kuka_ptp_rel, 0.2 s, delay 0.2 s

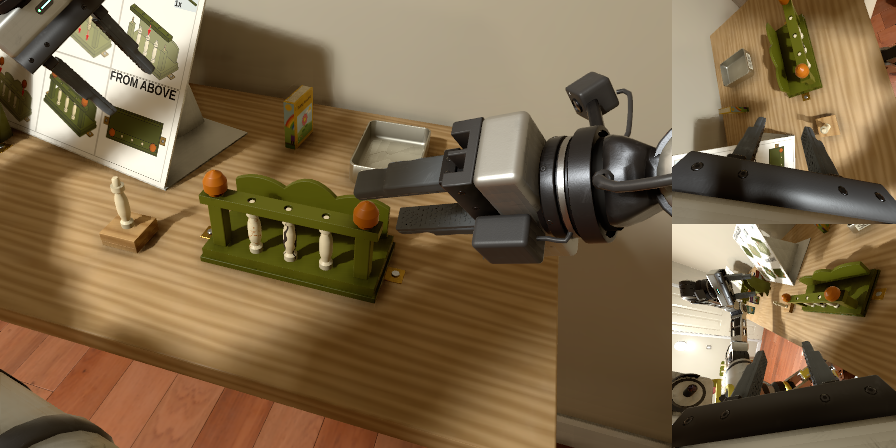R joints 55 64 -14 113 -46 85 25, 347 -189 215, 3 89 -45, 53 -40 -75, 50. L joints 90 49 -44 116 -84 101 -43, 411 161 202, 41 -36 -84, -82 25 -51, 51. Torso joints 234. Base. Camera 24 -313 471, 68 37 -63, 49 -87 2

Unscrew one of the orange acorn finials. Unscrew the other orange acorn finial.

R: PTP_REL {A1 9.43, A2 -4.67, A3 -8.25, A4 -3.60, A5 -4.57, A6 4.81, A7 17.51}
L: PTP_REL {A1 7.07, A2 -4.72, A3 -8.53, A4 -5.21, A5 3.54, A6 0.07, A7 -16.34}
